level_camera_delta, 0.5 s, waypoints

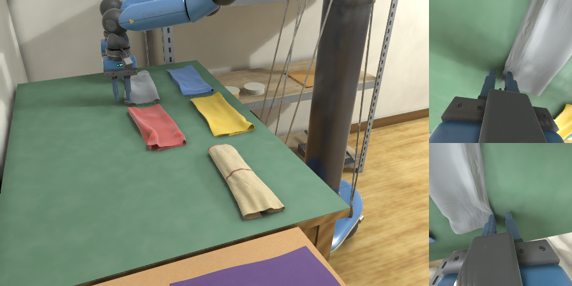R -345 491 1321, -4 100 -1, -95 -4 -29, 24. L -292 490 1134, -4 100 -2, 95 5 30, 24. Base. Camera 1312, -1 50 86, 100 2 0

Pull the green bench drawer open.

R505445501495500517500 L505446501495500517500 B500500500
